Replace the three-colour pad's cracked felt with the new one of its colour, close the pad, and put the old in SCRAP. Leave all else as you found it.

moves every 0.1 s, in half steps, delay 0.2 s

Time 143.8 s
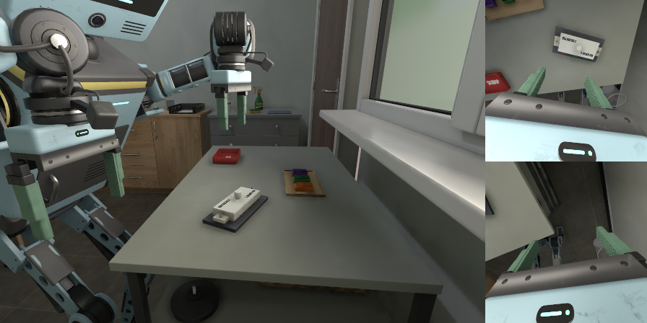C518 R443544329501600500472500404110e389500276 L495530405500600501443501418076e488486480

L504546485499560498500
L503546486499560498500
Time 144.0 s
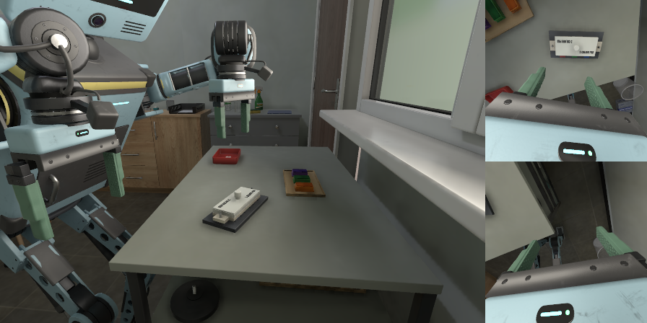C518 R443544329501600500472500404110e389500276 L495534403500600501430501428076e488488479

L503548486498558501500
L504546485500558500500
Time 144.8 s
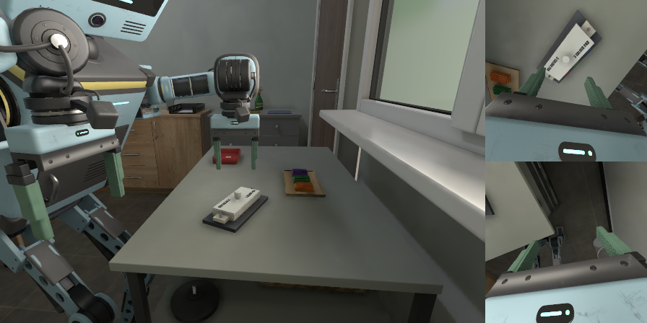C518 R443544329501600500472500404110e389500276 L496556397500600501401500515076e491502473

L502538489500544500500
L502524492497532499500
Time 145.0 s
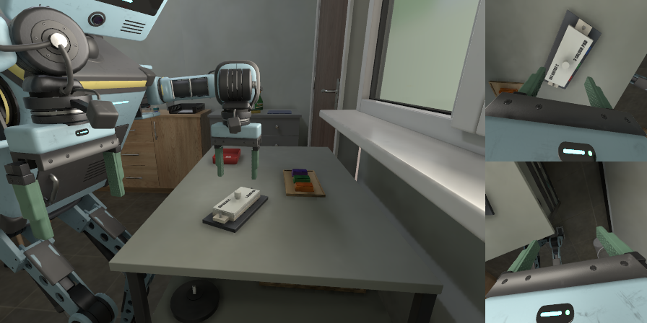C518 R443544329501600500472500404110e389500276 L497559395500600501405500530076e491503472

L501514494499520498500
L500506500500508500500
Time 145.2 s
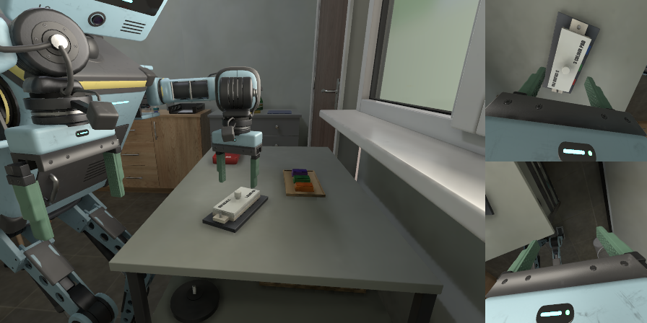C518 R443544329501600500472500404110e389500276 L497563394500600501410500544076e491505471

L500502500
hold
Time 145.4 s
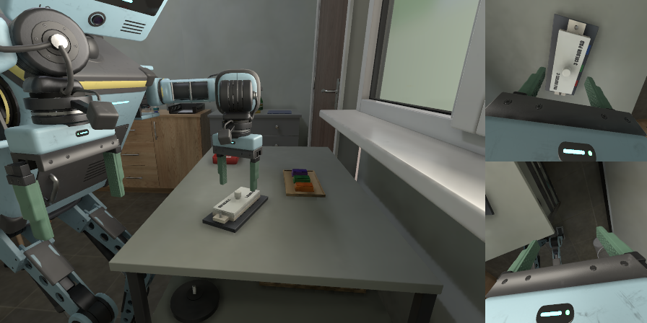C518 R443544329501600500472500404110e389500276 L497564394500600500413500550076e491507471

hold
L500508500
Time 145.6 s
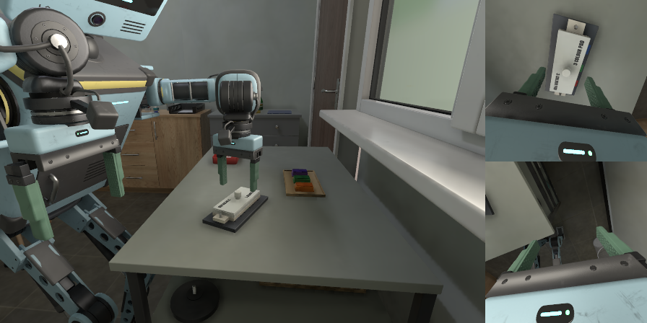C518 R443544329501600500472500404110e389500276 L497564394500600500413500550076e491507471

L500520500
L500536500500498500500
L500546500
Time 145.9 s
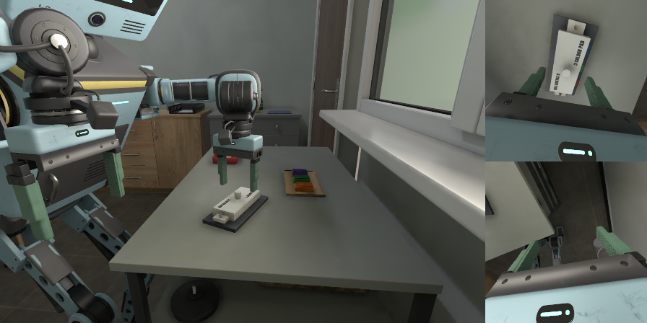C518 R443544329501600500472500404110e389500276 L497565394500600500413500549076e491507471

L499544498
L499534498e501512497
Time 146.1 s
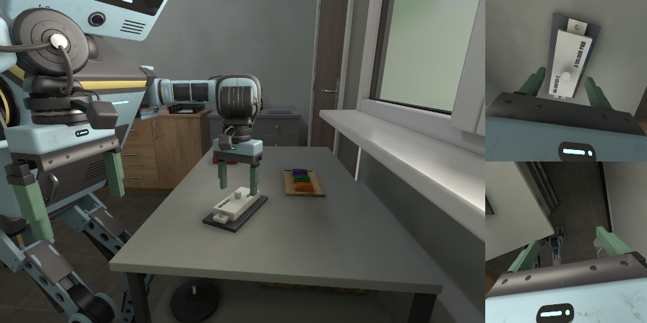C518 R443544329501600500472500404110e389500276 L497570394500600500413500549076e491511470

L500522500
L500512500
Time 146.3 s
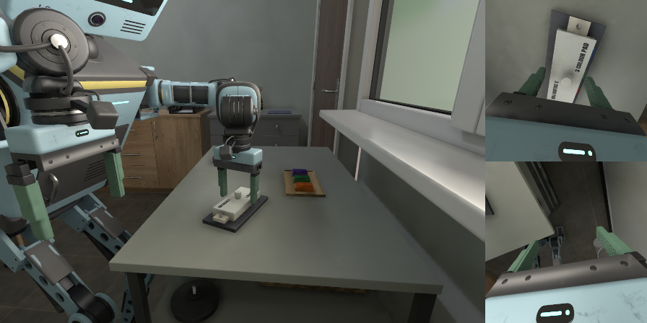C518 R443544329501600500472500404110e389500276 L497574394500600500413500549076e491512470

L500504500
hold
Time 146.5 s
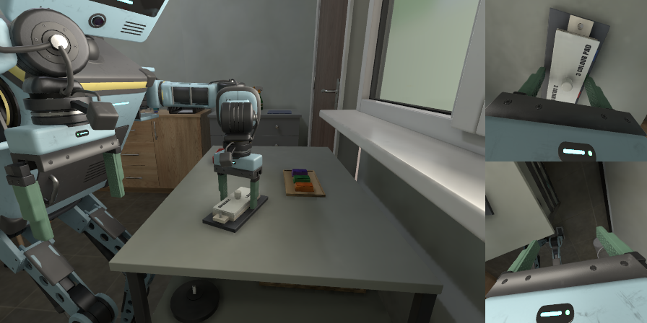C518 R443544329501600500472500404110e389500276 L497576394500600500413500549076e491513470

hold
L500500500500500500469
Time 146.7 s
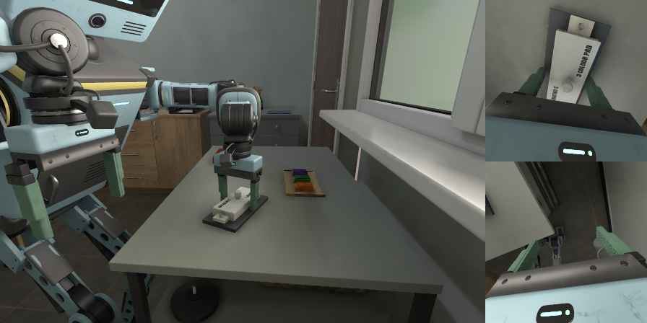C518 R443544329501600500472500404110e389500276 L497577394500600500413500549076e491513470

hold
hold
hold
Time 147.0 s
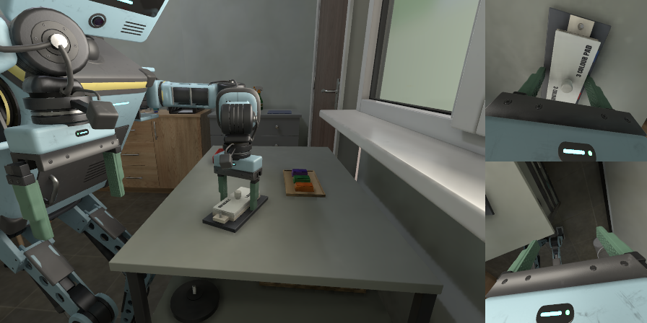C518 R443544329501600500472500404110e389500276 L497577394500600500413500549069e491513470

hold
L500494500
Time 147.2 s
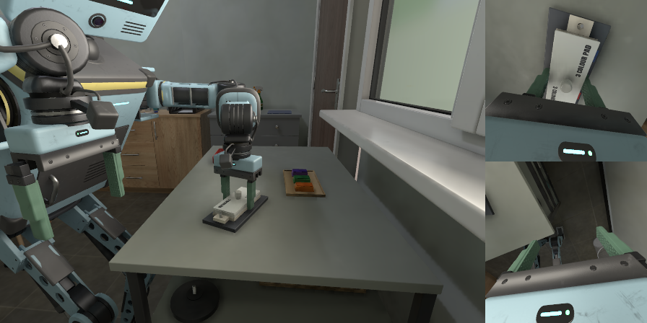C518 R443544329501600500472500404110e389500276 L497577394500600500413500549059e491513470

L500484500
L500468500
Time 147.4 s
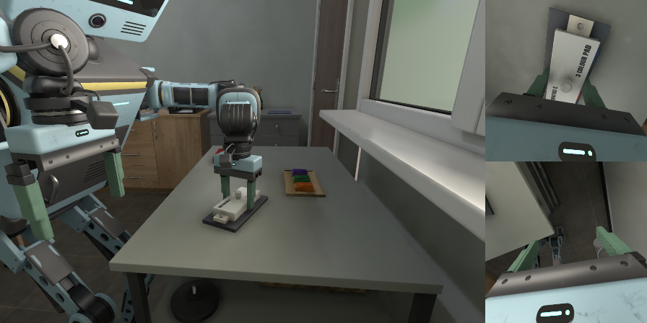C518 R443544329501600500472500404110e389500276 L497577394500600500413500549059e491513470

L498454501
L491448511
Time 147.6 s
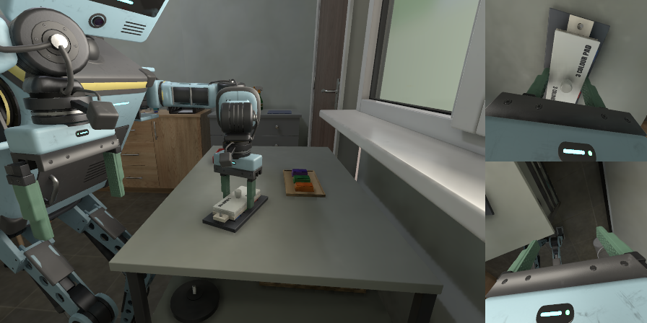C518 R443544329501600500472500404110e389500276 L497574394500600500413500549059e491511470

L477452523
L456468542e501478540
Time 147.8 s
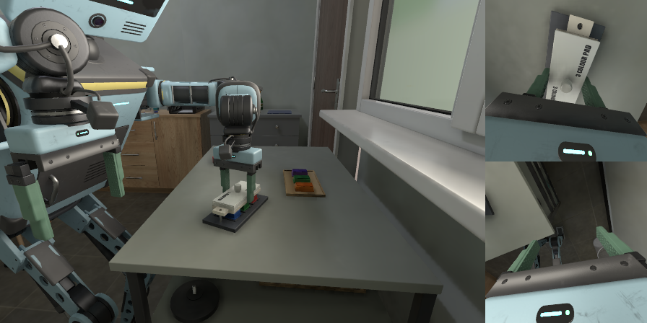C518 R443544329501600500472500404110e389500276 L496569394500600500413500549059e491509472

L440488558e500486553
L432500568e498494564
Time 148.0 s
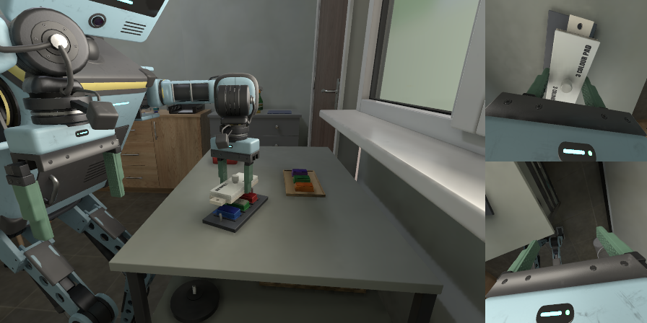C518 R443544329501600500472500404110e389500276 L494565396500600500413500549059e491507473

L432506568
L444520553
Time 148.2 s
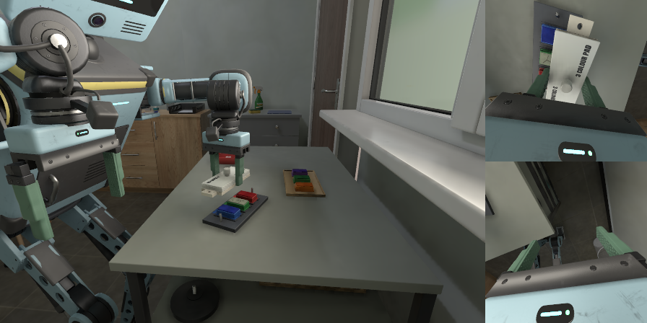C518 R443544329501600500472500404110e389500276 L488563402501600500413501549059e491506479

L461540536
L481554518
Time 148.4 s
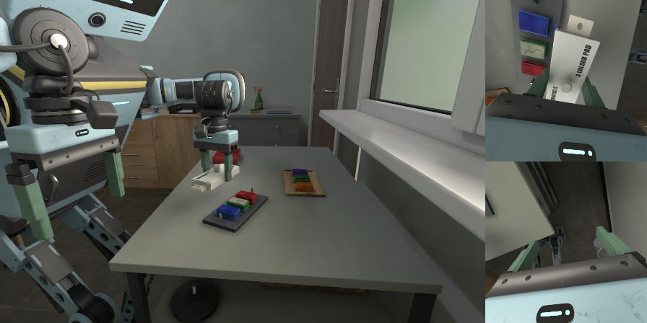C518 R443544329501600500472500404110e389500276 L479564411500600499413501549059e490507488

L494560506
L498550501
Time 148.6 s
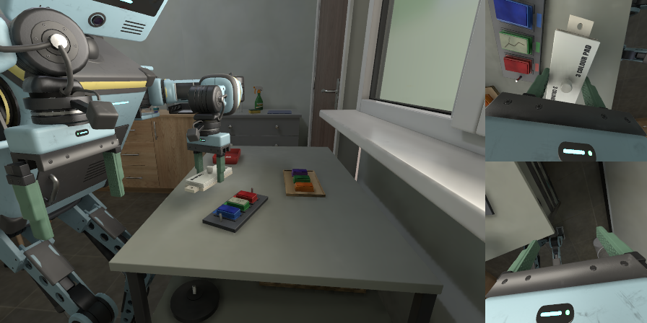C518 R443544329501600500472500404110e389500276 L476569414500600500413500549059e490510490

L500536500
L500522500
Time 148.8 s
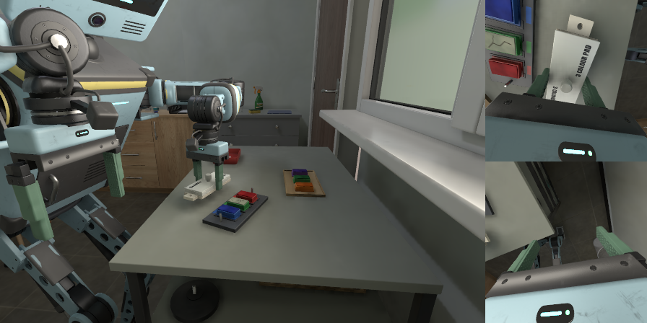C518 R443544329501600500472500404110e389500276 L475574414500600500413500549059e490512490

L502512499
hold
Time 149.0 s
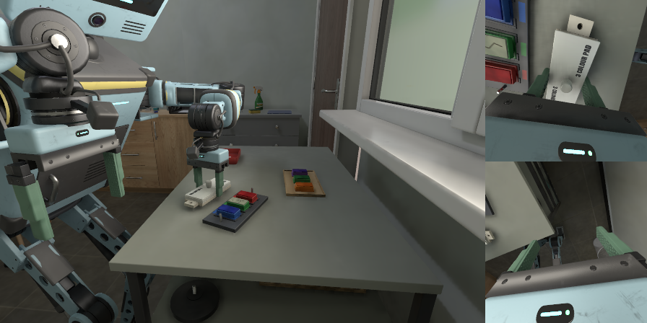C518 R443544329501600500472500404110e389500276 L475579415500600500413500549059e490515490

L500502500
Le501492497
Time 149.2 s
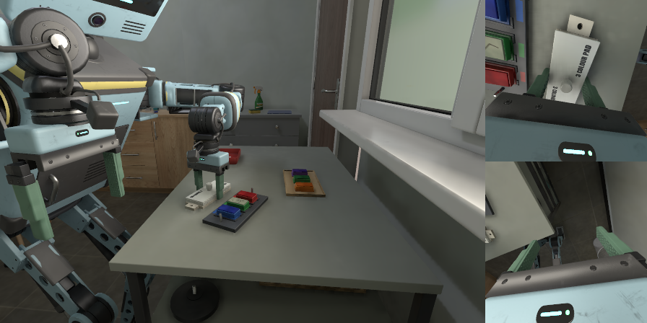C518 R443544329501600500472500404110e389500276 L475580414500600500413500549059e490515490

hold
hold
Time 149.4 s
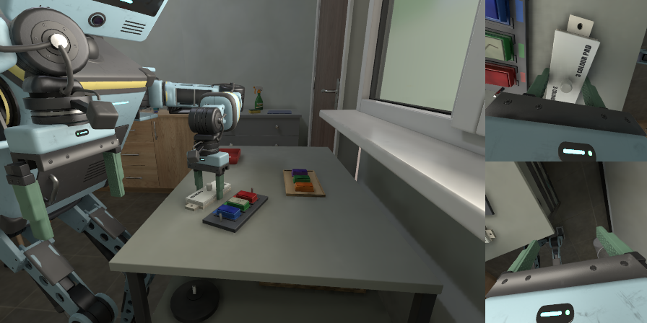C518 R443544329501600500472500404110e389500276 L476580414500600500413500549059e490515490

L500500500
hold
